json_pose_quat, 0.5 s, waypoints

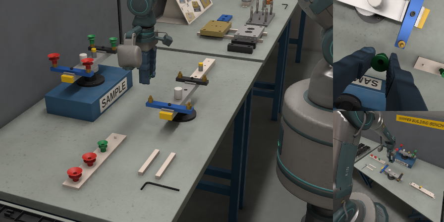R 592 61 151, 2 -3 -100, 1 100 -3, 25. Base. Camera 52 1275 744, 32 -82 -47, -93 -35 -1
{"arm": {"position": [0.592, 0.061, 0.151], "rotation": [0.008, 0.007, 1.000, -0.014], "gripper": 0.025}, "base": [0.000, 0.000, 0.000]}

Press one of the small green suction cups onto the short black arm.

{"arm": {"position": [0.554, -0.073, 0.162], "rotation": [0.008, 0.006, 1.000, -0.030], "gripper": 0.000}}
